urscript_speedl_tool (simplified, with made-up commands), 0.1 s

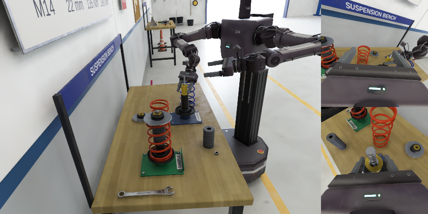R 102 526 1218, -40 70 -60, -84 -1 55, 60. L 214 340 1033, -91 18 36, 34 -15 93, 110. Base. Camera 730, -3 46 89, 100 7 0

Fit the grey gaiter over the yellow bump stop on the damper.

right: speedl(in_tool([-0.002, 0.002, 0.004, 0.00, 0.00, 0.00]), a=5)
right: rq_move(116)
left: speedl(in_tool([0.000, 0.000, 0.000, 0.00, 0.00, 0.00]), a=5)
left: rq_move(0)
set_base([0.000, 0.000, 0.00])
